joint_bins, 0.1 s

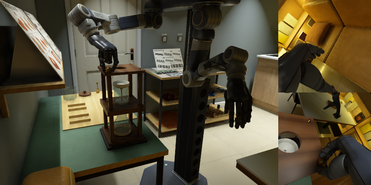R joints -9 86 -73 30 110 -93 -87, 527 99 383, 0 0 -100, -60 80 0, 20, tips 15 28 125, 24 63 126, 6 63 126, -10 41 66, -21 39 60. L joints 84 -7 -7 123 17 -84 -28, 223 482 237, 0 0 -100, -70 -72 0, 96, tips 15 12 123, 21 -106 124, 4 -106 125, -13 -107 122, -28 -104 102. Torso joints 768. Base. Camera 853 857 547, -51 -80 -32, -85 53 0

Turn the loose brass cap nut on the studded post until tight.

134 126 129 140 126 136 142 10 129 135 126 127 125 127 128 125 127 128 128 126 128 128 127 128 128 128 128 128 128 128 255 128 128 128 128 128 128 128 128 128 128 128 128 128 128 128 128 128 128 128
